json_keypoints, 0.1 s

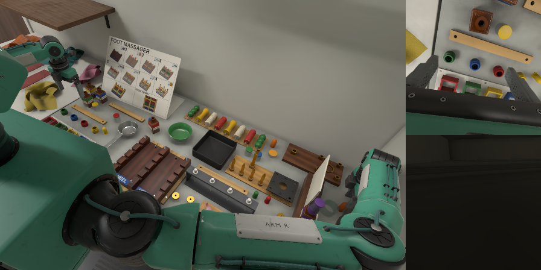R 541 -769 73, 1 -10 -99, -100 -2 -1, 35. L 534 456 127, 0 0 -100, 0 -100 0, 110. Base. Camera -32 -397 780, 65 23 -73, 39 -92 6
{"right": {"points": [540.4, -756.9, 191.9, 568.8, -768.7, 72.8, 514.1, -769.7, 72.4]}, "left": {"points": [534.3, 456.6, 247.4, 534.1, 391.3, 127.6, 534.1, 521.3, 127.3]}, "base": [0.0, 0.0, 0.000]}

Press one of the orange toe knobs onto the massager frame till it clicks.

{"right": {"points": [539.6, -759.8, 166.4, 567.4, -770.2, 47.0, 512.8, -771.1, 46.9]}, "left": {"points": [534.6, 456.2, 247.5, 534.4, 390.9, 127.6, 534.3, 520.9, 127.4]}}
